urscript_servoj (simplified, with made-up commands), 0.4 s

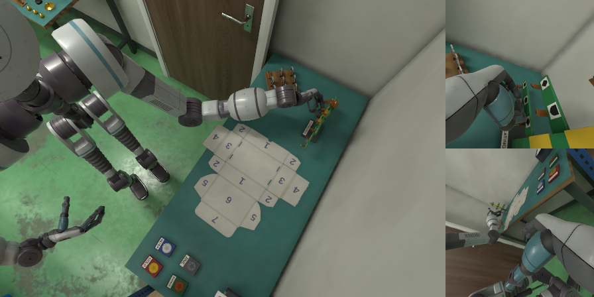R joints -6 80 -30 120 164 -46 -39, 236 -210 85, -56 83 -3, 81 53 -26, 119, tips 21 -14 152, 30 130 154, 6 130 155. L joints 39 20 48 84 -11 -58 91, 609 895 72, 77 23 -59, 43 -88 22, 3, tips 24 -41 133, 27 -75 136, 9 -54 92. Torso joints 481. Base. Camera 739 139 1183, -26 22 -94, 67 75 0
right: servoj([-0.1044, 1.3985, -0.5289, 2.0931, 2.8607, -0.8012, -0.6723])
right: rq_move(0)
right: set_thumb([0.021, -0.014, 0.152])
right: set_index([0.030, 0.130, 0.154])
right: set_middle([0.006, 0.130, 0.155])
left: servoj([0.6792, 0.3548, 0.8307, 1.4575, -0.1902, -1.0041, 1.5940])
left: rq_move(249)
left: set_thumb([0.024, -0.041, 0.133])
left: set_index([0.027, -0.075, 0.136])
left: set_middle([0.009, -0.054, 0.092])
set_torso([0.481])
set_base([0.000, 0.000, 0.0000])

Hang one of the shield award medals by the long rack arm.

right: servoj([-0.1061, 1.3998, -0.5282, 2.0940, 2.8625, -0.8008, -0.6748])
left: servoj([0.5967, 0.3292, 0.8781, 1.5966, -0.1285, -1.0606, 1.5624])
left: rq_move(243)
left: set_thumb([0.024, -0.039, 0.133])
left: set_index([0.026, -0.077, 0.136])
set_base([0.000, 0.000, -0.0002])
